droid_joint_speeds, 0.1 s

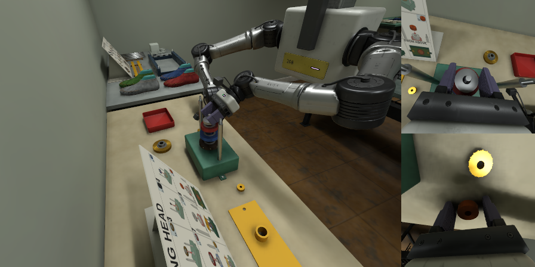R joints 71 42 -99 110 69 -75 -122, 443 -172 15, 0 0 -100, 25 -97 0, 56. L joints 86 22 -99 109 25 -74 -90, 582 -4 208, 82 -17 -54, -20 -98 0, 47. Torso joints 309. Base. Camera 907 492 572, -40 -69 -60, -85 52 -4

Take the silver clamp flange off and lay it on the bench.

[0.00, 0.00, 0.00, 0.00, 0.00, 0.00, 0.00, 0.40, -0.01, 0.00, -0.01, 0.00, 0.00, 0.00, 0.00, 0.60, 0.000, 0.000, 0.000, 0.00]
